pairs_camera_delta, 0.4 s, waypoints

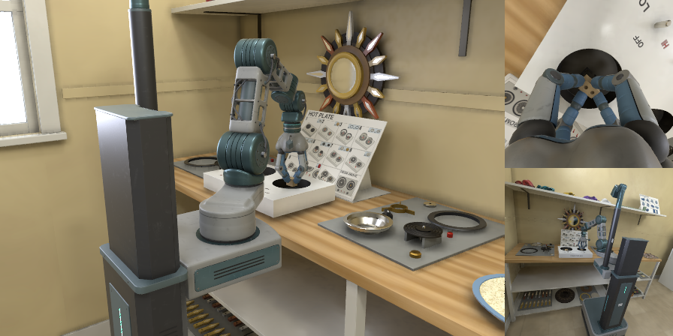R 135 32 1547, 2 97 25, -58 -19 79, 28, tips 0 -23 156, 18 0 155, 0 24 157, -18 0 154. Base. Camera 505, -2 -97 -25

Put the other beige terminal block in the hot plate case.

position x=+1 y=+4 z=+0 rotation rx=+0.3 ry=-0.9 rz=-0.2 grip=-15 thumb thumb_x=+0 thumb_y=+14 thumb_z=-6 index index_x=-11 index_y=+0 index_z=-5 middle middle_x=+0 middle_y=-25 middle_z=-14 ring ring_x=+13 ring_y=+0 ring_z=-7
